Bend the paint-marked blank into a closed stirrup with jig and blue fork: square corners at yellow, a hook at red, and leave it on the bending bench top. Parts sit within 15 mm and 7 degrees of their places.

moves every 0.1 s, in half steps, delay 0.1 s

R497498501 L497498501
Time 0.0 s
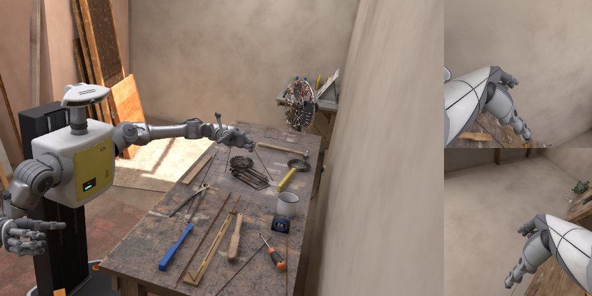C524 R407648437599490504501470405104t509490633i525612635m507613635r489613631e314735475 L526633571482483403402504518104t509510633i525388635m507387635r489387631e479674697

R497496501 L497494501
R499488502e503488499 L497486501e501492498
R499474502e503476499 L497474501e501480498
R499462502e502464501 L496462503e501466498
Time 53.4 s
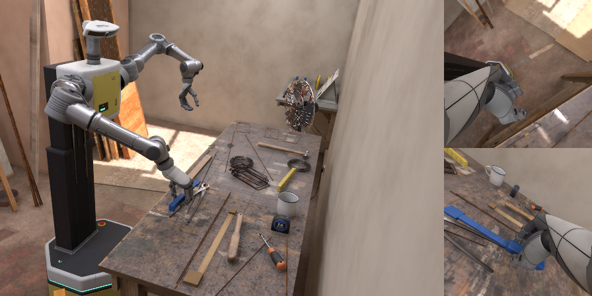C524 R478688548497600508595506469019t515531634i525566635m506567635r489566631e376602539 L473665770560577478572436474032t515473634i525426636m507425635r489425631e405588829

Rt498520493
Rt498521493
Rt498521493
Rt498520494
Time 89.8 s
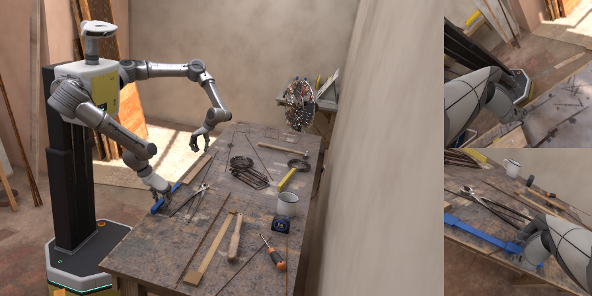C524 R457709574501599516593505465018t516532633i527566638m507567639r488568631e381596542 L491708712517598494593482467031t515473634i525426636m507425635r489425631e472610767

L499498502
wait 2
R497496501
hold
R499498502
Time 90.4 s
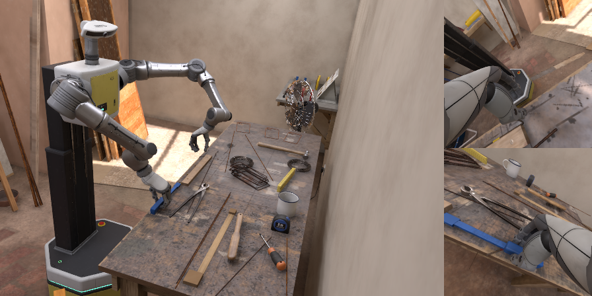C524 R457709574501599516593505465018t516532633i527566638m507567639r488568631e381596542 L491708712517598494593482467031t515473634i525426636m507425635r489425631e472610767

hold
R497496501
hold
hold
hold
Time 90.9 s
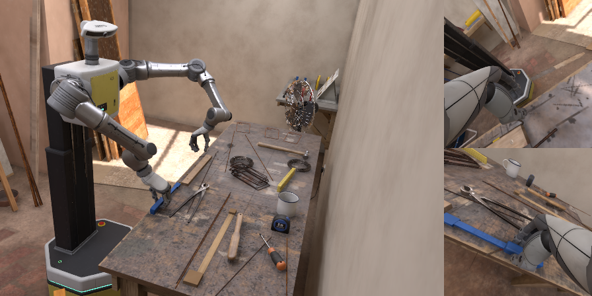C524 R456709574501599517593505465018t516532633i527566638m507567639r488568631e380596542 L491708712517598494593482467031t515473634i525426636m507425635r489425631e472610767

R498498504t504521493r501496498
R498500504t502510497i498493498m500497499r500498499
R498504504497498501500t500499500i500501500m500501500r499500500
R499506502495496502500r500501500
R503508499491494504500i500501500m500501500
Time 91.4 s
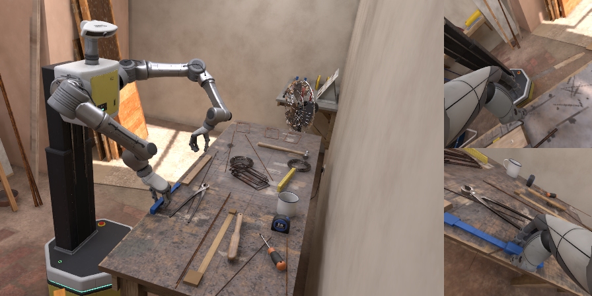C524 R457709574500599515594505465021t515530633i527567638m508568639r487568631e381596542 L491708712517598494593482467031t515473634i525426636m507425635r489425631e472610767

R504510497489494503500t500501500i500501500m500502500r500502500
R503510499489496503500t500500499i500502500m500503501r500502500
R501508498t500497500i500505500m500509501r500506500
Rt499493500i499508499m499513500r500509501
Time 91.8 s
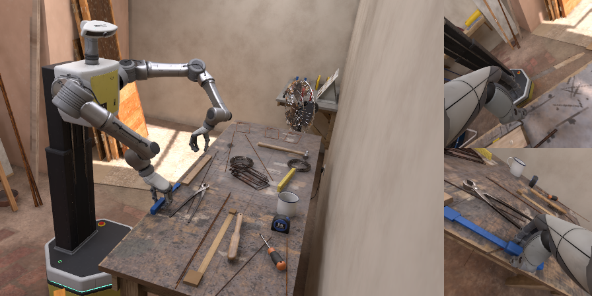C524 R457710574498600509595505468023t515527633i527568638m507565636r488571631e384596543 L491708713517598494593482467031t515473634i525426636m507425635r489425631e472610767

Rt499492500i500512498m499515499r500506501
Rt499495501i499509498m499513500
R498504499t500503501i499495499m500501500r501498500
Rt501507501i499496500m500498501r501495500
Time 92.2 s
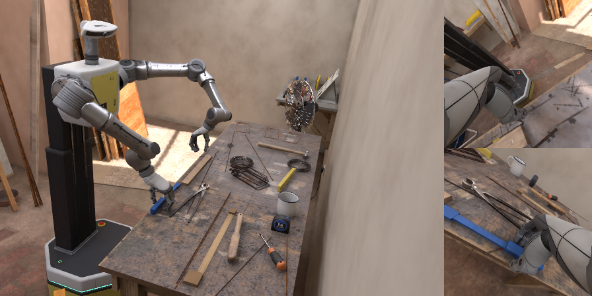C524 R457711574498600508595505468041t514520634i525577635m506576634r488578632e385596544 L491708712517598494593482467031t515473634i525426636m507425635r489425631e472610767

Rt501507500i500496500r500495500
Rt501506500i500496500m500497501r500495500
Rt500501500m500497501r500495500
Ri500495500m500496501r500495500
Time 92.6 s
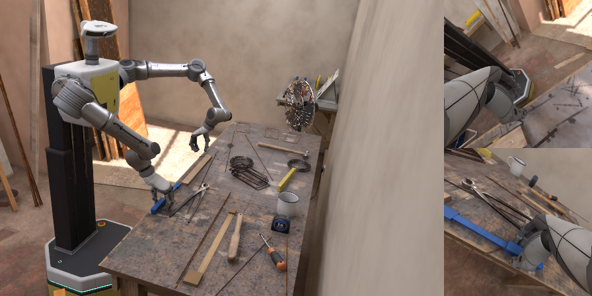C524 R458711574498600508595504468028t515527635i525570635m506574635r489571631e385596544 L491708712517598494593482467031t515473634i525426636m507425635r489425631e472610767

Ri500495500m500496501r500495500
Ri500495500m500496500r500494500
Ri500495500m500496500r500494500
Ri499500500m500496501r500497500
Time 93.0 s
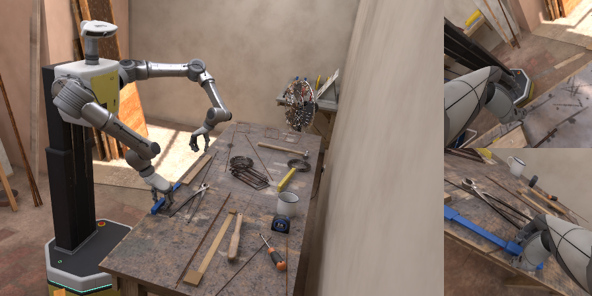C524 R458711574498600508595504468025t514526635i525564636m506570635r489565632e385596544 L491708712517598494593482467031t515473634i525426636m507425635r489425631e472610767

Ri500501500m500496501r500501499
Rm500496501
Rm500495500
Rm500495500
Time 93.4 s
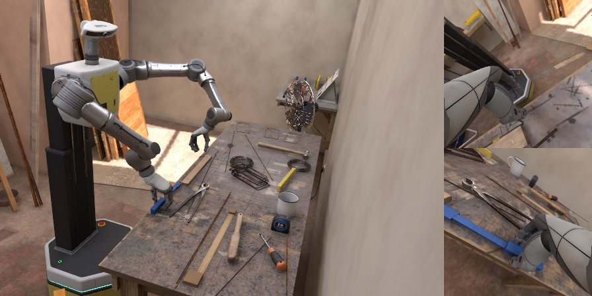C524 R458711574498600508595505468023t514525635i525565636m506564635r489565631e385596544 L491708712517598494593482467031t515473634i525426636m507425635r489425631e472610767

Rt501511498i499495498m500499499
Rt503526493i498488496m500496498r500498500
Rt504538486i497482492m500492496r500497499
Rt505539484i497480491m499489495r500496499
Rt504538484i497479491r500495498
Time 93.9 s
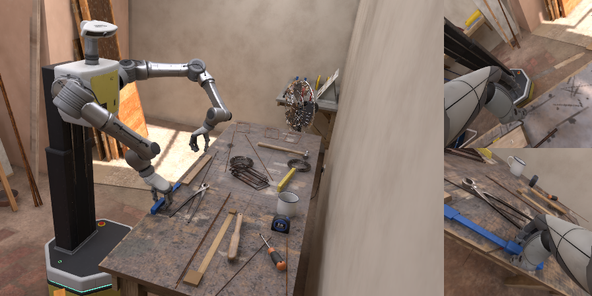C524 R458711574498600508595505468018t515529634i524563635m507564635r489565631e385596544 L491708712517598494593482467031t515473634i525426636m507425635r489425631e472610767

R495502502t504538485
R489502503500504500500t504538485
R480502507500512500500t504538485
R469502511500518500500t504538485
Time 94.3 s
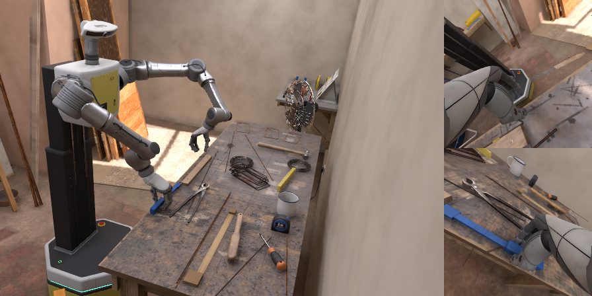C524 R457711574498600508594505467018t515529634i524563635m506564634r488564631e384596543 L491708712517598494593482467031t515473634i525426636m507425635r489425631e472610767

R462502516499522502500t504538485
R457504520501524503500t503537485
R449504527501528503500t503535485i498476490m500486494
R434506537501534503500t504534485i497475490m500485495r500493497
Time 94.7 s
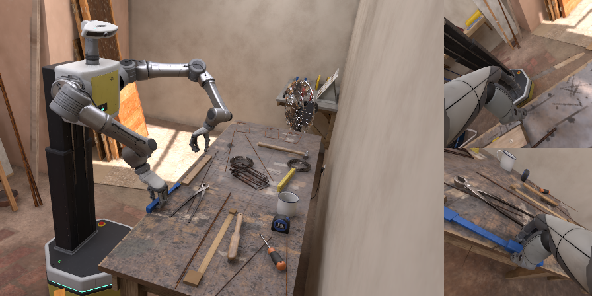C524 R452710576500600508588504453018t516535633i525568636m506570636r488571632e382598542 L492708712516598494593483467031t515473634i525426636m507425635r489425631e472610767

R422510551503538504500t503532485r500491497
R417512560504540505500t503532486i490475490m499482494e531532510
R420516563506542506500t503530486i498471488r500490497
R430514566506544506500t503529486
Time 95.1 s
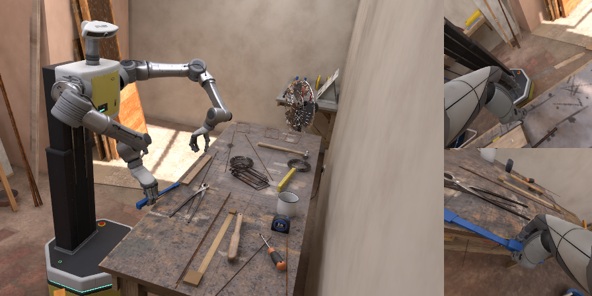C524 R442711582504600507574502432018t517538633i523572637m506574638r488576633e382602541 L491708712517598494593482467031t515473634i525426636m507425635r489425631e472610767

R436514572505544507500t503528486r500490497
R437512577503544506500t503528486r501490497
R444508581504542505500t503528487r501490497
R451506585504542505500t503528487r500491497
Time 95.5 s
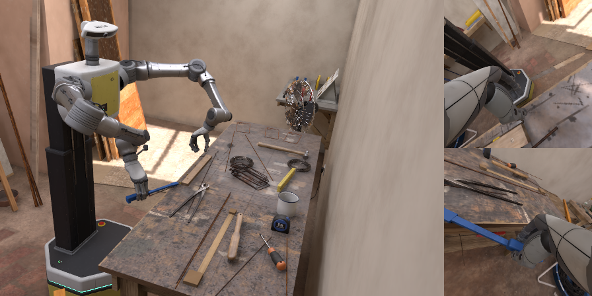C524 R432712592506600506551502414018t517539632i521573637m506575638r488577633e392610545 L491708711517598494593482467031t515473634i525426636m507425635r489425631e472610767

R458504589506544506500t503528487r500491497
R463502589504544505500t503528487
R471500591505542503500t503527487r500492497e571552566
R479500593505542503500t503527487e577532576
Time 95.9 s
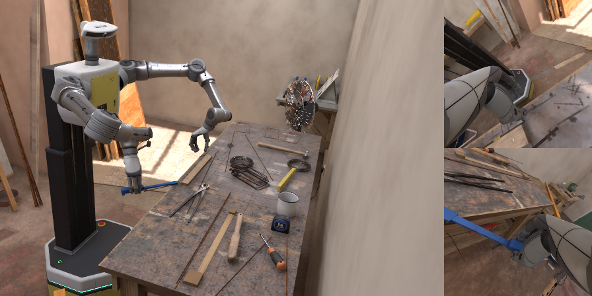C524 R425712605507600505524503403019t517540632i521573637m506576638r488578632e404621554 L491708711517598494593482467031t515473634i525426636m507425635r489425631e472610767

R487500595505542503500t503527487r500492498e579514584
R496500596505542503500t503527487r500493498e576504591
R503498595504544502500t503527487m500477491e570494588
R510496594504544500500t502527487e560492587
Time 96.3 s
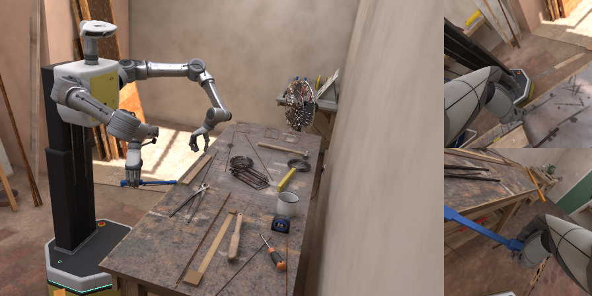C524 R422713620507600503496503400019t517540632i520574637m506576639r488579632e419625570 L491707712517598494593482467031t515473634i525426636m507425635r489425631e472610767

R517498594505542498500t502526487r501493498e545504572
R525498591505542498500t502526487e536506567
R531498585505540498500t502526487r500493498e531500560
R536496581505538498500t502525488r500494498e524502552
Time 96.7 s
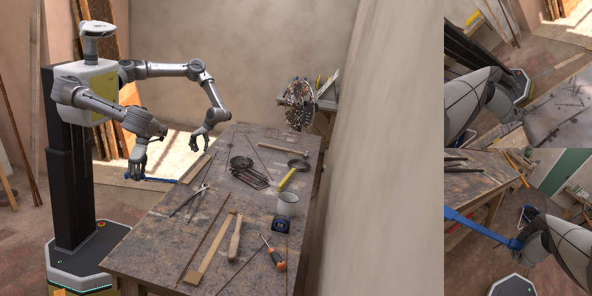C524 R424713634508600500467503406019t517541632i520575637m507577639r489580632e429625586 L491707712517598494593482467031t515473634i525426636m507425635r489425631e472610767

R534498567506530497500t502525488e515506535
R530498550506520497500t502525488e508508523
R523498533505510496500t502525488r500494499e504504509
Rt502525488
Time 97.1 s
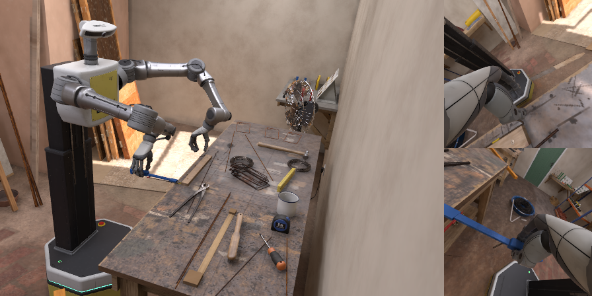C524 R427713643507600499451503413018t517542631i520576637m507578639r489581631e433626594 L491707712517598494593482467031t515473634i525426636m507425635r489425631e472610767

Rt502524488
Rt502524488r500494499
R516496516504500497500t502524488
R511496508504496497500t502524488
R506494501504490497500t502524488
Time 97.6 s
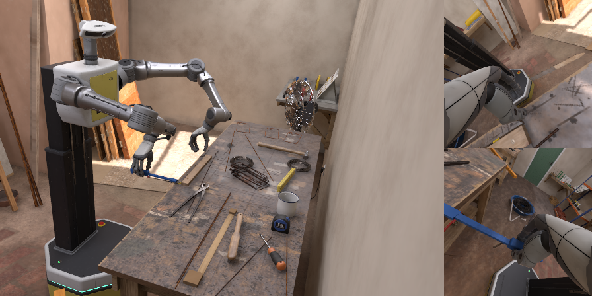C524 R427713643507600500451503413018t517542631i520576637m507578639r488581631e433627594 L491707712517598494593482467031t515473634i525426636m507425635r489425631e472610767

R500494491502486496500t502525488
R494494481502482496500t502525488r500495499
R489494478502482496500t503527487i502468489m499478492r500496499
R485494478501486498500t503530486i502471490m499481493r500496499
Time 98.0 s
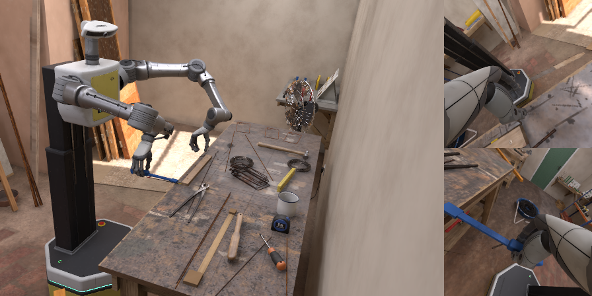C524 R427712640508600502460505408018t517538632i520571637m507572638r488575630e432624592 L491708713517598494593482467031t515473634i525426636m507425635r489425631e472610767

R487494486500492500500t503531486i501473490m499484494
Rt504531486
R497496501500498500500t504532485i499474490r500498500
Rt504533484
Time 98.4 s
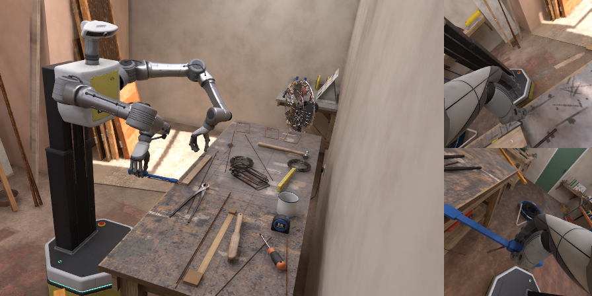C524 R425712638509600502465505407018t516537633i524570637m507571638r488573630e431623589 L491708712517598494593482467031t515473634i525426636m507425635r489425631e472610767

Rt505533484
Rt505532485i495474490r500497500
R496498498t505531485
R496496495t505533485m499485494
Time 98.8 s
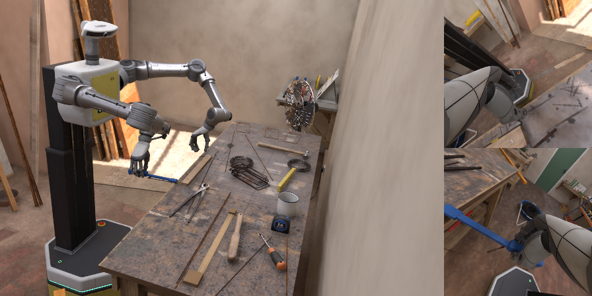C524 R425712638508600502465505407018t516536633i524570637m507571638r488573631e431623589 L491708712517598494593482467031t515473634i525426636m507425635r489425631e472610767

Rt506533484r501496499
hold
hold
hold
R498496499t506528488i499476492m500487495r500498500 L498502499
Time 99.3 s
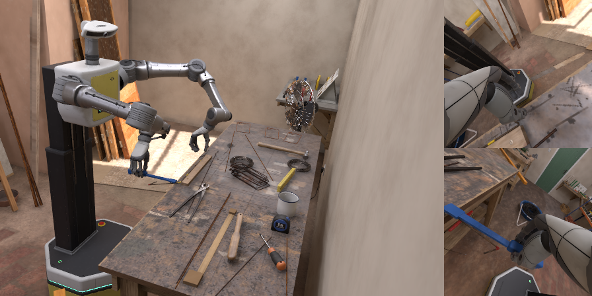C524 R425711638509600502465505406018t516536633i523570637m506570638r489572631e431623589 L491708712517598494593482467031t515473634i525426636m507425635r489425631e472610767

R498492499t505525489i499478492m500489495 L499506497
R496486498t505523491i499479493m500489496 L498512495
R496482498t506522491i499480493m500490496 L498516495
R496476498t506521492i499481494m500491497 L498516492
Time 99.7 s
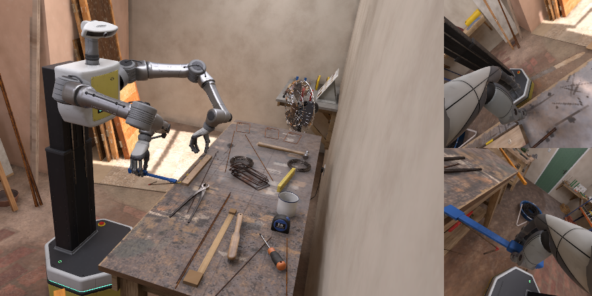C524 R425710638509600502465505406018t516535633i524569637m506570638r489571631e431622589 L491710712517598494593482467031t515473634i525426636m507425635r489425631e473611766

R496472495500496500500t506521493i498482494 L496514486
R494464478500486500500t506520493m500492497 L491508475
R491462454500474500500t507520493 L485502465
R487466423500458500500t507520493 L480502453t500501501
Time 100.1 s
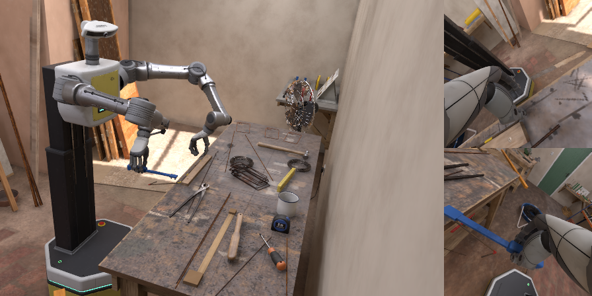C524 R424704635508600503471505404018t516534633i524569637m507570637r489571631e431617587 L491712709517598494593482467031t515473633i525426636m507425635r489425631e473613764

R489474398500442500500t507520493i499483495 L478502445
R500482384500434500500t507520493m500493498 L478502440
R510488380498430499500t508520493e409422400 L475502441
R526492382498428499500t508520493r500498499e394422406 L478502445
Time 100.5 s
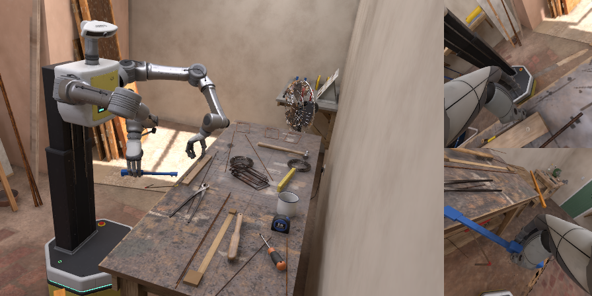C524 R424700615506600507512506401018t516534633i524569637m507570638r489571631e420604571 L487712698517598494593482467032t515473634i525426636m507425635r489425631e475615757

R538494389498428499500t508520493i498483494e382428411 L479502450
R555494395498428499500t508520493e380440423 L483502461
R568494400498428499500t509520493e388450442 L487502474
R582494408499430497500t509520493e410460460 L493502487
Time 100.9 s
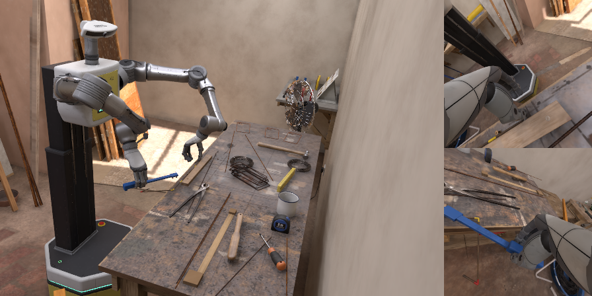C524 R433700593502600509559506419018t516534633i524568637m507570638r489571631e397590553 L484712689517598494593482467032t515474634i525426636m507425635r489425631e476616749

R591496417499432497500t509520493m500494498e436480475
R595498431499438497500t509520493i499484494e466496484
R592500441499446497500t509520493e490506493
R572498455501460498500t509520493e502512496
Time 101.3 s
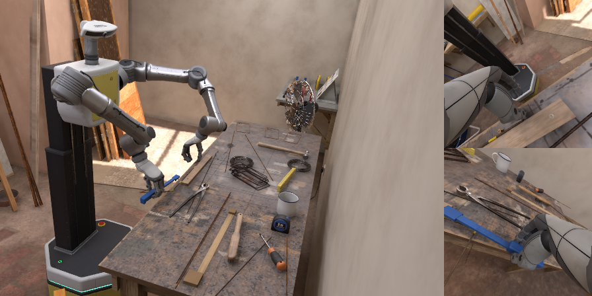C524 R450700577497600508589506454018t516534633i524568637m508570638r489571631e383585546 L483712688517598494593482467032t515473634i525426636m507425635r489425631e476616748

R549496472502474496500t509520493e504514497
R527494488500486496500t509520493e502514496
Rt509520493e504508500
R501496503501500498500t509520493 Lt500502500
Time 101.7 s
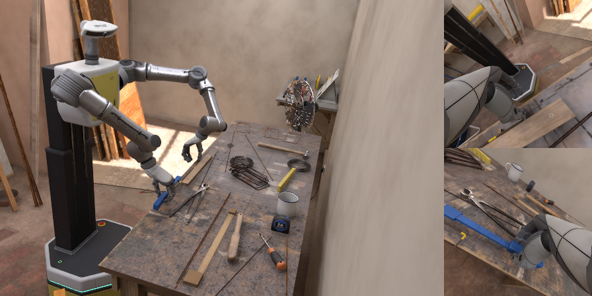C524 R459700571497600508595505470018t516534633i525568637m508570638r489571631e383587545 L484712688517598494593482467031t515473634i525426636m507425635r489425631e476616748

Rt509520493
Rt509520493
R499498502t509520493i498483495 L497502501
Rt509520493
R500498504t509520493
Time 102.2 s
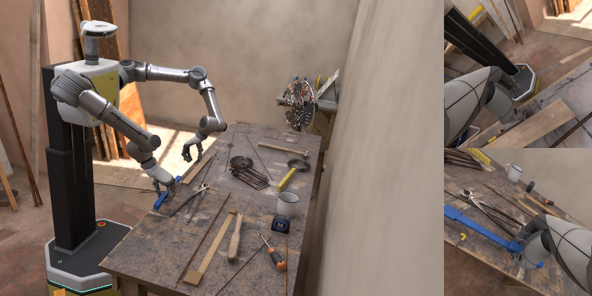C524 R459700572497600508595505470018t516534633i525568637m508570638r489571631e383587545 L483712688517598494593482467032t515473634i525426636m507425635r489425631e476616748

Rt509520493i498483494 Lt500501501
R500498504t509520493
Rt509520493
Rt509520493
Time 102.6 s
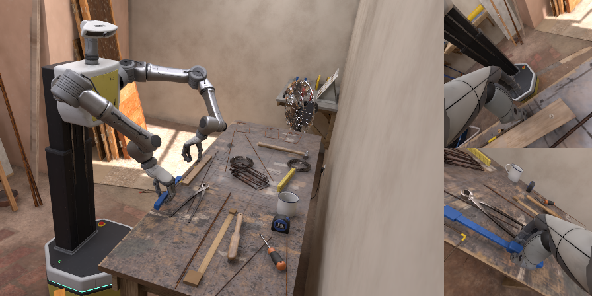C524 R460700572497600508595505470018t516534633i524568637m508570638r489571631e383587545 L483712688517598494593482467032t515473634i525426636m507425635r489425631e476616748

Rt509520493 Lt500502500
R496500503t509520493
R494504506500502500500t509520493 L496502495
R492508511498504499500t509520493 L496500495
R487514516497506501500t509520493 L497494501
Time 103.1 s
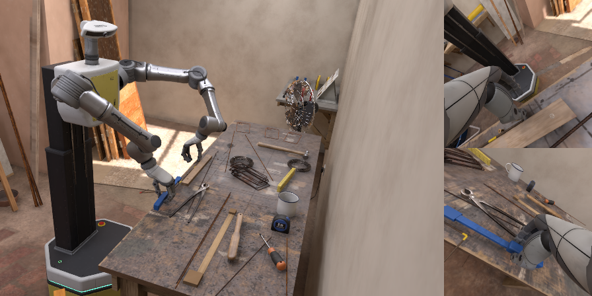C524 R459701572497600508595505469018t516534633i524568637m508570638r489571631e383588545 L483712687517598494593482467032t515474634i525426636m507425635r489425631e476616748

R486518517497508501500t509520493 L500486509
R486518517497506501500t509520493 L502478517
R491514513497504501500t509520493 L505476521
R493512508t509520493 L504482518t500499500
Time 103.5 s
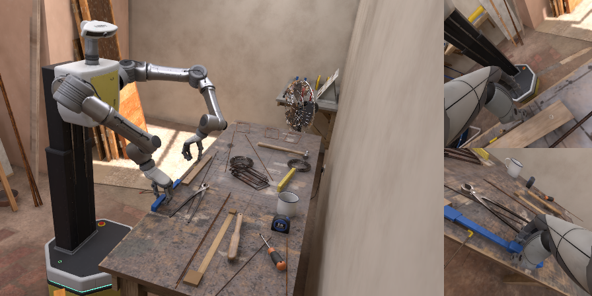C524 R457706575497600507594505465018t516534633i524568637m508570638r489571631e384591545 L484709689517598494593482467033t514475634i525426636m507425635r489425631e476615749

R498512504t509520493 L500490512
R497514501t509520493
R496512503t509520493
R496508503t509520493 L499498502
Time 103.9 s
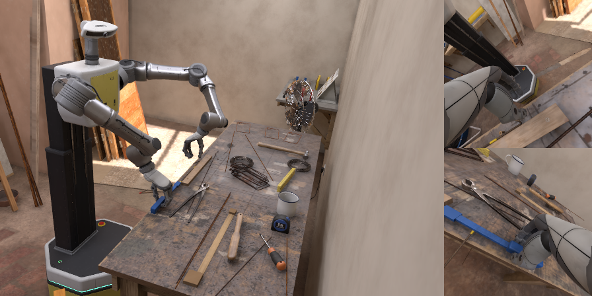C524 R457709575496600506593506465018t516534633i524568637m508570638r489571631e386594545 L484708691517598494593482467032t515474634i525426636m507425635r489425631e476613752

R494506503t509520493m499495498
Rt509520493
R494502503t509520493
Rt509520493m500494499
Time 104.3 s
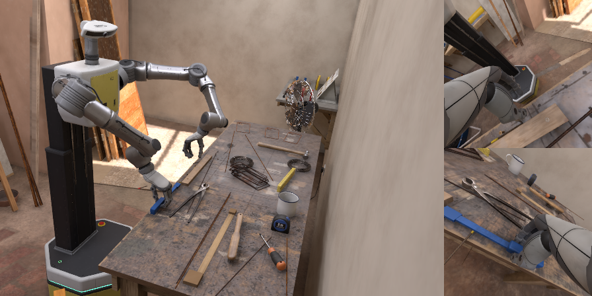C524 R456710576497600506593505464019t516534633i524568637m507570637r489571630e386595545 L484708691517598494593482467032t515474634i525426636m507425635r489425631e476613752

Rt509520493
Rt509520493
Rt509520493
R499496502500500500500t509520493
Rt509520493
Rt509520493
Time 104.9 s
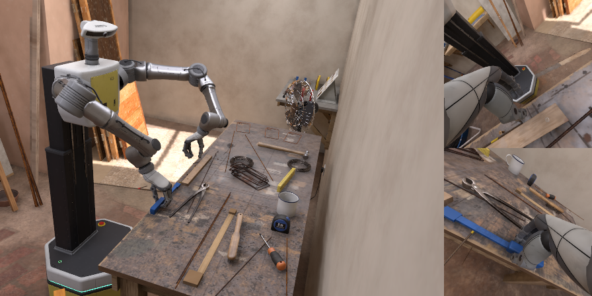C524 R456710576497600506593505464019t516534633i524568637m508570638r489571631e386595544 L484708691517598494593482467032t515474634i525426636m507425635r489425631e476613752

Rt509520493
Rt509520493
Rt509520493
Rt509520493
Rt509520493
Rt506515495i499488496m499496498
R496502503t502504499i500497499m500499500r500499500
R496504500t500499500i500501500m500501500r500501500
R497506496503498499500
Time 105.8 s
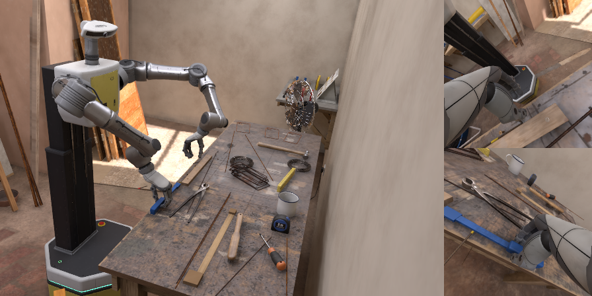C524 R456710576497600506593505464020t516533633i525568637m507570638r489571631e386595544 L484708691517598494593482467032t515474634i525426636m507425635r489425631e476613752

R500508491503496499500i500501500m500501500r500502500
R502508488503494499500t500500499m500502501r500502500
R502508488503496499500t500498500i499503500m500506501r500504500
Rt499494500i500507499m500512500r500507500
